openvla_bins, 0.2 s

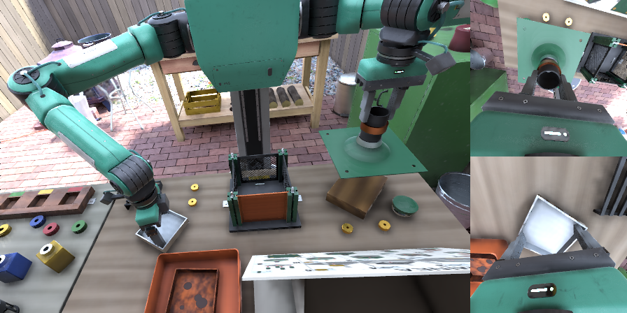R -206 198 657, 12 75 65, -21 -62 75, 101. L 316 -94 517, 12 74 66, -99 9 7, 44. Base. Camera 1392, -12 -75 -65

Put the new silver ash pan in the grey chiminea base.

129 119 121 128 125 126 244 128 128 128 128 128 128 78 128 128 128
